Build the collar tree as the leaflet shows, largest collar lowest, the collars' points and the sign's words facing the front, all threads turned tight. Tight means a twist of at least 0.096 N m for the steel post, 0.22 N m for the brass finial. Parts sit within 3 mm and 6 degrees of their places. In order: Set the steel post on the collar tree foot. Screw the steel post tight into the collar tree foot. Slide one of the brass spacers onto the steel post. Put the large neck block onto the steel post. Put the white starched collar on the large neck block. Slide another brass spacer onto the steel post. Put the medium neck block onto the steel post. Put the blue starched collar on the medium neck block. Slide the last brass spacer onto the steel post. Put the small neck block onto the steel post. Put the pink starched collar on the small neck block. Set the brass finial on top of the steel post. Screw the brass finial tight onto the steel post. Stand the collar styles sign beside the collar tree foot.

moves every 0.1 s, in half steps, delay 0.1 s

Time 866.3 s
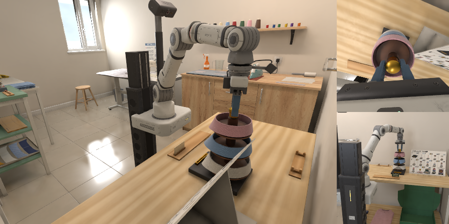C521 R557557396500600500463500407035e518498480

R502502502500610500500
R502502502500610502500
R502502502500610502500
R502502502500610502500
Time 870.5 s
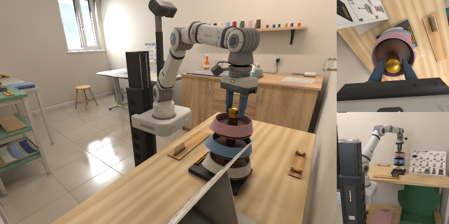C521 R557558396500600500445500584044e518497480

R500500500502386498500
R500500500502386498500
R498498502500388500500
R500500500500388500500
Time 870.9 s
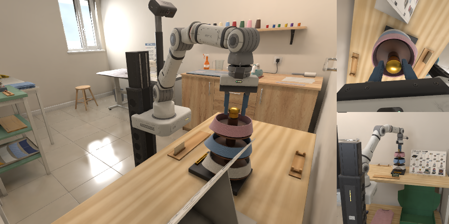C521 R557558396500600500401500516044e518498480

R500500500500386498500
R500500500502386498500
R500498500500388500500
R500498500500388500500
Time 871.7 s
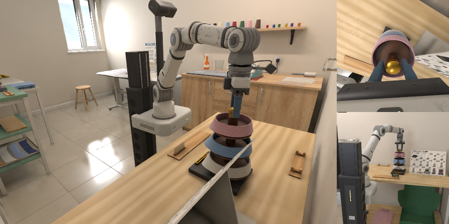C521 R557558396500600500493500400044e519498480

R498500500500388498500
R498498500500388500500
R500500500500386500500
R502500500500386498500
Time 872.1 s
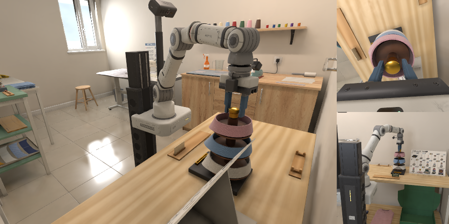C521 R557558396500600500569500428044e518498480

R500500500502388498500
R500498500502388500500
R500500500500396500500
R500500502500436498500
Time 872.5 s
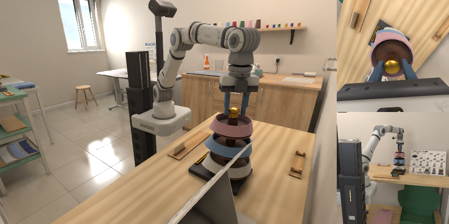C521 R557558396500600500600500502044e519498480

hold
R498498500500498500500
R500500500500500500460
R500500500500500500460
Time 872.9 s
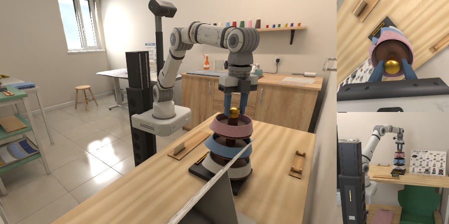C521 R557558397500600500598500520044e518498480

R500500500500500500460
R502500500500500500462
hold
hold
R504500500500512500500
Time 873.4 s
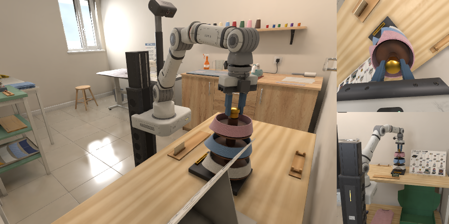C521 R557558396500600500598500520035e518498480

R504500500498552500500
R504500500498590500500
R504500500500610502500
R504500500500614502500
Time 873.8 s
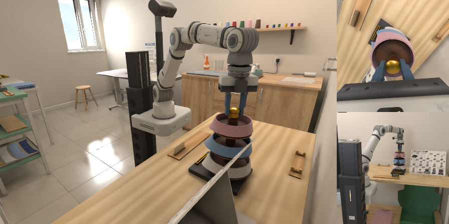C521 R557558396500600500599500486035e518497480

R504500500500616502500
R504500500500616502500
R504500500500614502500
R504500500500614502500
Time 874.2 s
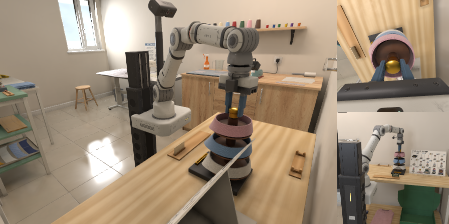C521 R557558396500600500556500417035e518498480

R504500500500616500500
R504500500500616500500
R504500500500614500500
R504500500498614500500
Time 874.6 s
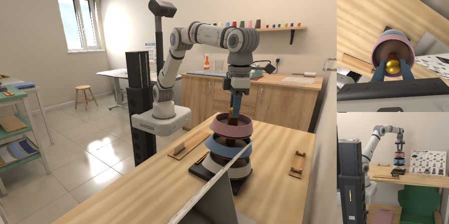C521 R557558396500600500477500403035e518498480

R504500500498616500500
R504500500498616502500
R504500500498616502500
R504500500500614502500
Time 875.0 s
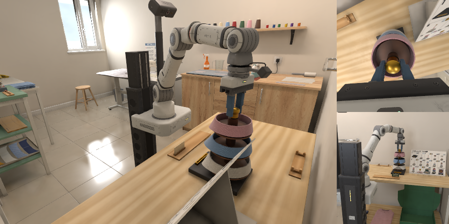C521 R557558396500600500412500452035e518498480

R504500500500614502500
R504500500498616502500
R504500500498616502500
R504500500500614502500
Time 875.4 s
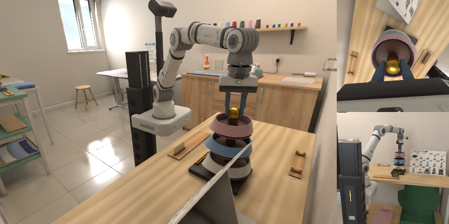C521 R557558396500600500405500532035e518498480

R504500500500614502500
R504500500500616502500
R504500500500616500500
R504500500500614500500
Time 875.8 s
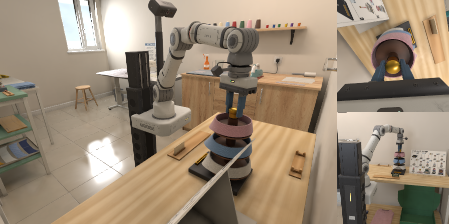C521 R557558396500600500460500592035e518498480

R504500500500614500500
R504500500500616500500
R504500500500616500500
R504500500498604502500
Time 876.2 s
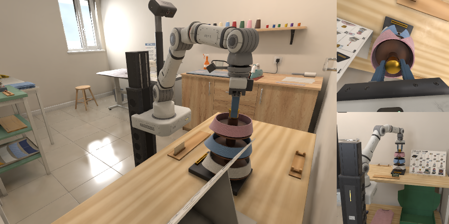C521 R557558396500600500541500591035e518498480

R504500500500564502500
R504500500500524500500
hold
hold
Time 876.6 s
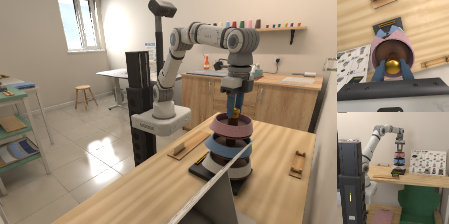C521 R557558396500600500579500561035e518498480

R500500500500500500500
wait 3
R502500500500500500510
R502500500500500500509
hold
hold
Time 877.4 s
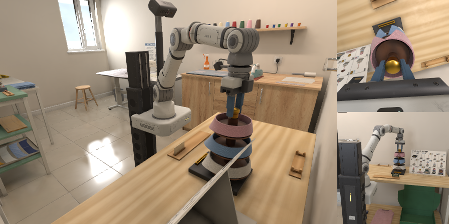C521 R557558396500600500579500561041e518498480

R498498500500496500500
R500498500498460500500
R502500500500416500500
R502500502500392498500
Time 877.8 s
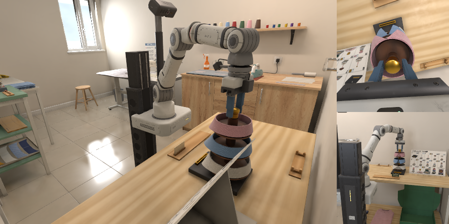C521 R557558396500600500572500570044e518498480

R500500500502386498500
R498498500500386500500
R500500500500386500500
R500500500502388498500
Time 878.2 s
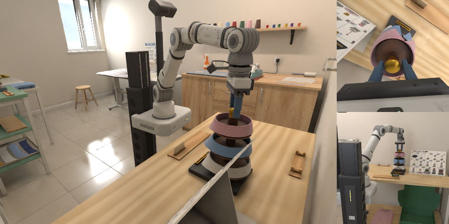C521 R557558396500600500499500600044e518498480

R500500500502388498500
R500500500500386500500
R500498502500386500500
R500498502500386500500
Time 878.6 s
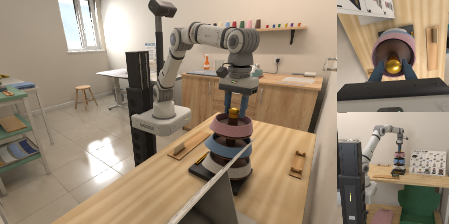C521 R557558396500600500425500567044e518498480

R500500500502386498500
R500500500502386500500
R498500500500388500500
R500500500500388498500
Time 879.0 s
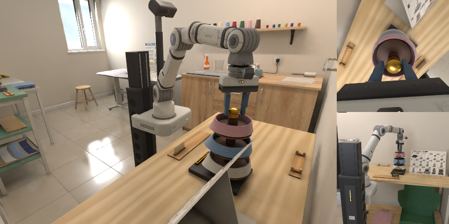C521 R557558397500600500401500489044e518498480

R500498500502386498500
R500500500502386500500
R500500500500386500500
R500498500500386500500
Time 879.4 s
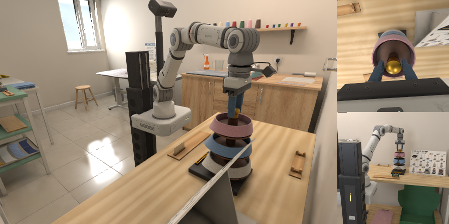C521 R557558396500600500441500419044e518498480

R500498500500386500500
R500500500500388498500
R500500500500388498500
R498500500500386500500
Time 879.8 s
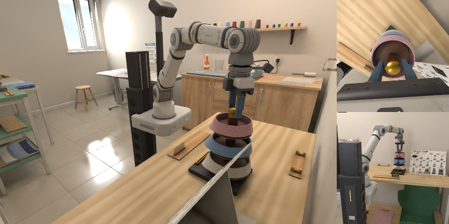C521 R557558397500600500520500402044e518498480

R500500500500386500500
R500500500502386500500
R500500500502386500500
R500500500500388498500
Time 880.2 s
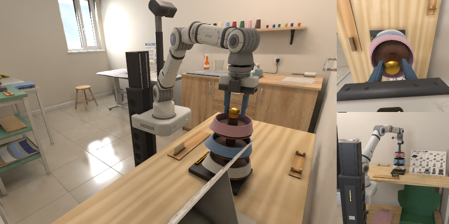C521 R557558396500600500586500449044e518498480

R500498502500392498500
R498498502500428500500
R500500500500472500500
hold
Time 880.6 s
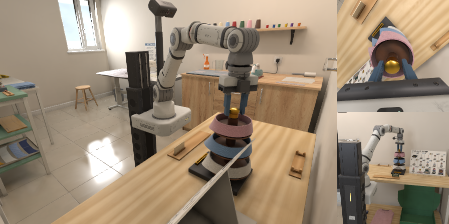C521 R557558397500600500598500518044e518498480

R500500500500500500460
R500500500500500500460
R500500500500500500460
R498498500500500500460
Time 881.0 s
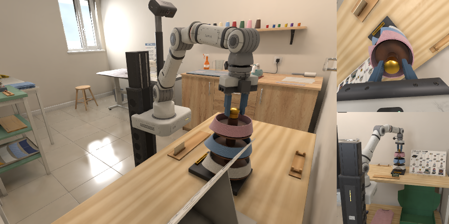C521 R557558397500600500598500520043e518498480

R504498500500500500464
hold
R504498500500506500500
R504498500500542500500
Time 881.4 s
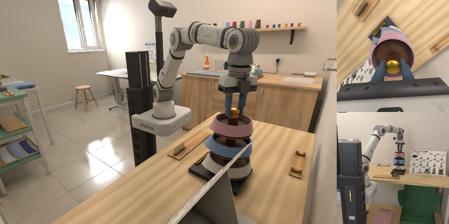C521 R557558396500600500598500520035e518498480

R504498500500584500500
R504498500498608500500
R504500500498614500500
R504500500500616500500
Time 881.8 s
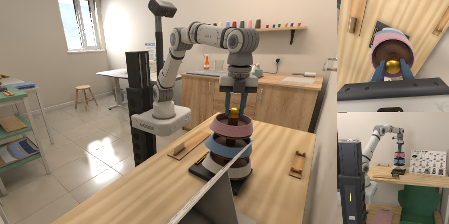C521 R557558396500600500595500470035e518498480

R504500500500616500500
R504500500500616502500
R504500500500614502500
R504500500500614500500
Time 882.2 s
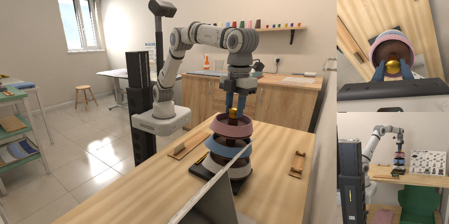C521 R557558396500600500542500409035e518498480

R504500500498614500500
R504500500498616500500
R504500500498616500500
R504500500498616502500
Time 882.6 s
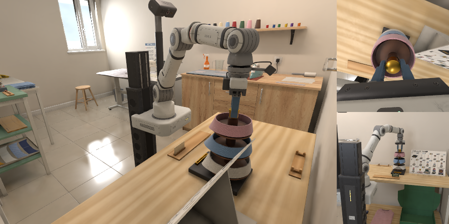C521 R557558396500600500461500408035e518498480

R504500500498614502500
R504500500498614502500
R504500500498616502500
R504500500498616502500
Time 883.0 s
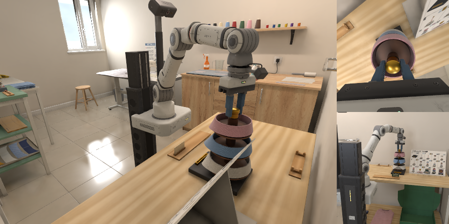C521 R557558397500600500406500467035e518498480

R504500500498614502500
R504500500500614502500
R504500500500616502500
R504500500500616502500
